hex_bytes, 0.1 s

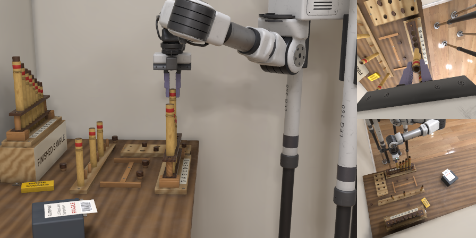R -19 305 1554, 0 100 1, 100 0 -7, 19. Base. Camera 1308, 0 24 97, 100 1 0

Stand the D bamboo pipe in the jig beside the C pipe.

7E8805827800800800D9F800800800
